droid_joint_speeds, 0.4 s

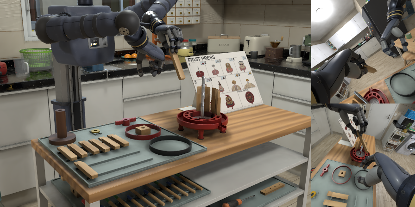R joints 92 41 -86 52 131 -86 -44, 606 -247 279, -34 19 -92, 44 90 2, 30, tips 15 24 124, 24 70 126, 7 69 125, -10 41 65, -21 39 59. L joints 120 12 -118 104 32 -51 109, 601 -91 334, 49 -24 -84, -78 30 -54, 3, tips 15 -38 125, 21 -57 123, 4 -56 121, -10 -40 66, -21 -39 59. Torso joints 808. Base. Camera 1328 -1183 499, -57 78 -27, 81 59 0

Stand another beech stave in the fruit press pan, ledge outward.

[-0.19, 0.44, 0.03, 0.18, -0.23, 0.21, -0.69, 0.68, 0.000, 0.000, 0.000, 0.000, 0.000, 0.000, 0.000, 0.000, 0.000, 0.000, 0.000, 0.000, 0.000, 0.000, 0.000, -0.10, 0.01, -0.04, -0.77, 1.04, 0.24, -0.85, 1.00, 0.000, 0.000, 0.000, 0.000, 0.000, 0.000, 0.000, 0.000, 0.000, 0.000, 0.000, 0.000, 0.000, 0.000, 0.000, 0.000, 0.000, 0.000, 0.000]
